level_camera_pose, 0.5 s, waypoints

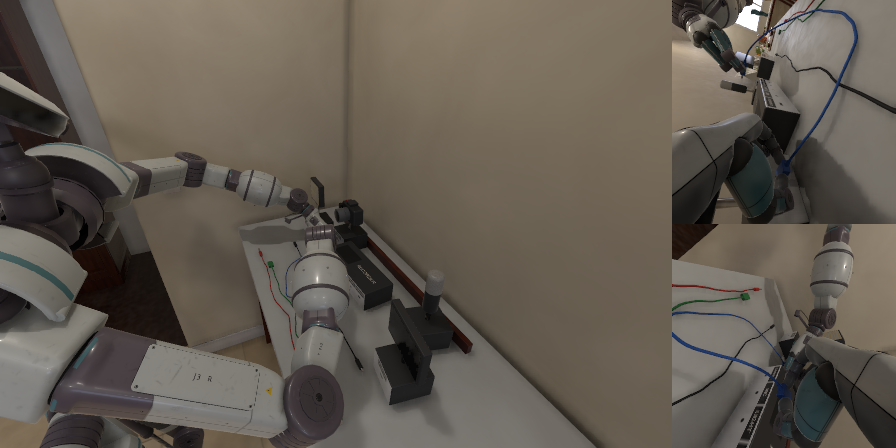R -14 670 897, 49 80 34, -52 -5 85, 6, tips 23 39 132, 28 75 135, 8 57 78. L -13 768 1132, 60 77 21, -39 6 92, 6, tips 22 -39 133, 27 -75 136, 9 -56 78. Base. Camera 805, 0 51 86, 100 1 0
R496668474549580534448495585006t500500500i500500500m500500500 L497692533560577521461506592006t500500500i500500500m500500500 B500500500

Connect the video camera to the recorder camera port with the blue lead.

R496668474549580534448495585000t501507497i501492496 L498693533558580517460510591000t501493497i501508496
